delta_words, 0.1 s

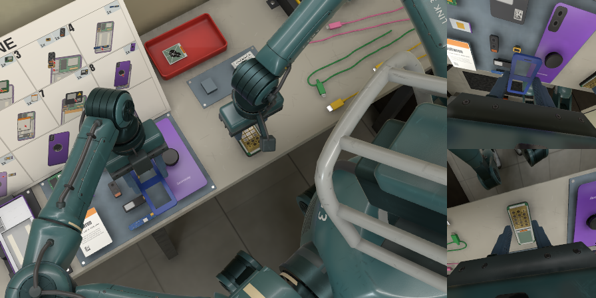R 51 1010 394, 0 100 1, -86 0 -51, 42. L -139 990 283, 19 94 -29, 85 -1 53, 49. Base. Camera 1059, 0 94 33, 100 0 0

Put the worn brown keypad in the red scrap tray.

R right 5 down 1 near 7 tipaway 0 L right 0 tipaway 0 close 9 B500500500
